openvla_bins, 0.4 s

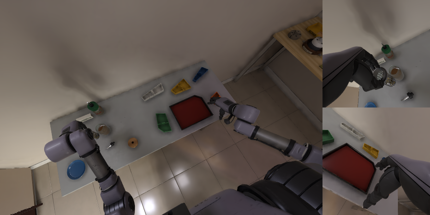R 334 16 796, 0 36 93, -43 -84 33, 96, tips 15 -12 123, 26 105 124, 5 106 125, -16 106 122, -40 102 103. L -384 123 652, 2 37 93, 60 74 -30, 36, tips 14 -18 124, 22 -67 126, 5 -70 126, -12 -42 56, -28 -39 51. Base. Camera 895, 0 -36 -93

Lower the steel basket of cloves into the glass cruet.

128 128 128 128 128 128 255 128 128 128 128 128 128 128 128 128 128 128 128 128 128 128 125 96 151 129 138 164 56 128 128 128 128 128 128 128 128 128 128 128 128 128 128 128 128 128 128
